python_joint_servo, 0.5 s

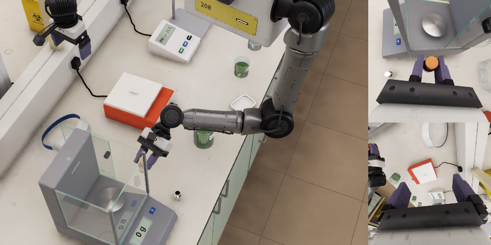R joints -28 129 8 130 104 -50 47, 375 -358 1326, 0 0 -100, 0 -100 0, 94. L joints 13 4 -59 92 146 64 66, 452 -58 1042, 81 -8 -58, -6 -100 5, 27. Torso joints 649. Base. Camera 1196 601 2527, -51 -34 -79, -56 83 0
right.servo_j([-0.492, 2.247, 0.136, 2.265, 1.812, -0.876, 0.828])
right.gripper.move(0.094)
left.servo_j([0.222, 0.069, -1.029, 1.601, 2.547, 1.123, 1.158])
left.gripper.move(0.027)
torso.move(0.649)
base.move(0.000, 0.000, 0.000)

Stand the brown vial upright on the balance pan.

right.servo_j([-0.491, 2.246, 0.136, 2.264, 1.813, -0.876, 0.826])
left.servo_j([0.231, 0.036, -1.020, 1.583, 2.523, 1.188, 1.139])
left.gripper.move(0.022)
